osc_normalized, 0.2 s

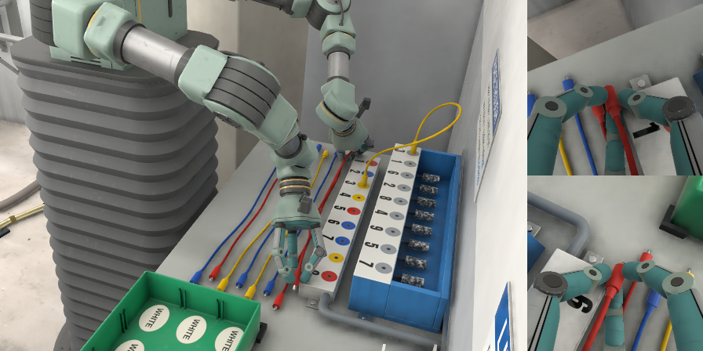R 499 -234 44, 28 -66 -70, -95 -8 -31, 13, tips 0 -13 146, 14 9 148, -13 6 147. L 501 291 45, 13 65 -74, 97 5 22, 12, tips 0 12 146, 14 -9 147, -12 -7 146. Base. Camera 675 -996 730, -27 81 -52, 94 33 4

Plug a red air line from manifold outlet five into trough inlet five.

[-0.041, 0.002, 0.055, 0.000, 0.000, 0.000, 1.00, 0.000, 0.000, 0.000, 0.007, 0.001, 0.001, 0.008, 0.005, 0.001, -0.035, 0.001, 0.056, 0.000, 0.000, 0.000, 1.00, 0.000, 0.000, 0.000, 0.000, 0.000, 0.000, 0.000, 0.000, 0.000, 0.000, 0.000, 0.000]
